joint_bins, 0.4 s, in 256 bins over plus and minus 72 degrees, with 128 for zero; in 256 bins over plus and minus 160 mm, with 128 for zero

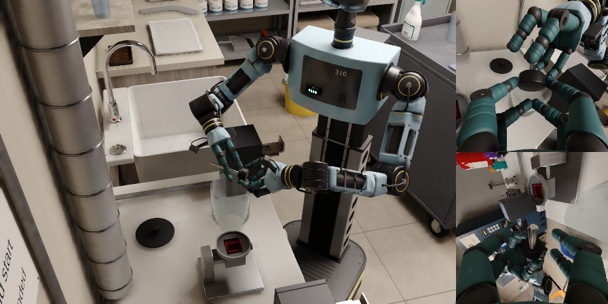R joints 24 35 -15 114 -104 70 -10, 515 -99 268, 39 77 -50, -50 -28 -82, 60, tips 19 -38 131, 19 38 131, -19 38 131, -19 -39 131. L joints 37 11 -28 92 78 -78 62, 502 -58 249, 2 -89 -46, -93 -18 31, 34, tips 18 25 130, 19 -26 131, -19 -5 125, -19 6 125. Torso joints 791. Base. Camera 1352 456 1131, -65 -44 -62, -56 83 -1

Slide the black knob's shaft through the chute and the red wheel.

123 137 141 134 140 133 127 137 128 128 128 128 128 128 128 128 128 128 128 128 128 128 128 128 128 128 128 44 128 128 128 128 128 128 128 128 128 128 128 128 128 128 128 128
